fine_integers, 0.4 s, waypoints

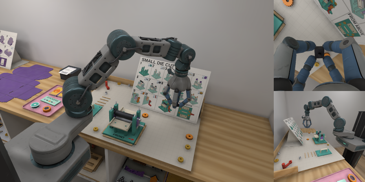R 538 -347 167, 0 -1 -100, 3 -100 1, 33, tips 0 -26 157, 25 0 157, 0 26 157, -25 0 157. Base. Camera -269 -471 711, 78 33 -52, 42 -91 5
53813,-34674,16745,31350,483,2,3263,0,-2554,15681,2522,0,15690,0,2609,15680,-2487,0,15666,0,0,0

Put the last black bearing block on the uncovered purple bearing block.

47834,-28464,21379,30838,-5569,-93,1798,0,-1914,15411,1544,0,15250,0,1615,15285,-1531,0,15223,8,-2,3
